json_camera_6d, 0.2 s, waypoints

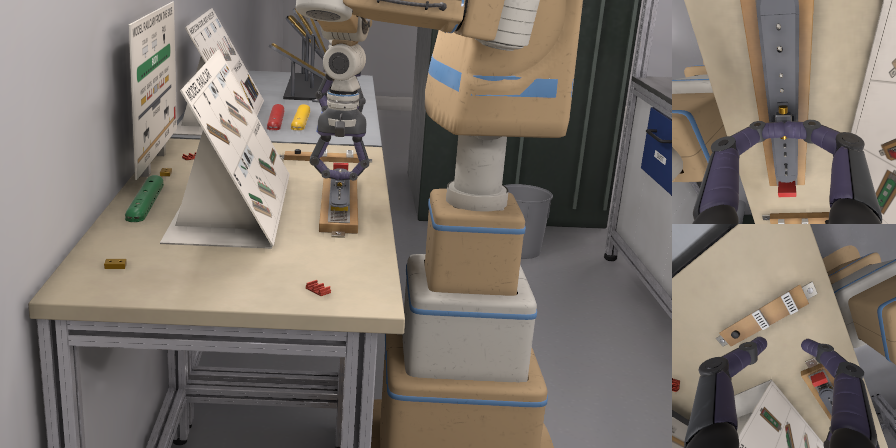R 9 -239 1950, -3 94 34, 84 21 -50, 40, tips 0 -28 146, 0 28 147. L 7 -82 1694, -4 94 34, -100 -4 1, 0, tips 0 6 127, 0 -4 128. Base. Camera 548, 4 -94 -34
{"right": {"position": [0.009, -0.239, 1.950], "rotation": [0.537, -0.272, 0.798, 0.843, 0.209, -0.496], "gripper": 0.040, "thumb": [0.000, -0.028, 0.146], "index": [0.000, 0.028, 0.147]}, "left": {"position": [0.007, -0.082, 1.694], "rotation": [-0.021, 0.341, -0.940, -0.999, -0.042, 0.007], "gripper": 0.000, "thumb": [0.000, 0.006, 0.127], "index": [0.000, -0.004, 0.128]}, "base": [0.000, 0.000, 0.000]}

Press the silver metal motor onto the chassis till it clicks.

{"right": {"position": [0.008, -0.239, 1.950], "rotation": [0.537, -0.274, 0.798, 0.843, 0.209, -0.495], "gripper": 0.040, "thumb": [0.000, -0.028, 0.146], "index": [0.000, 0.028, 0.147]}, "left": {"position": [0.008, -0.084, 1.693], "rotation": [-0.020, 0.339, -0.940, -0.999, -0.040, 0.007], "gripper": 0.001, "thumb": [0.000, -0.003, 0.120], "index": [0.000, 0.013, 0.114]}, "base": [0.000, 0.000, 0.000]}
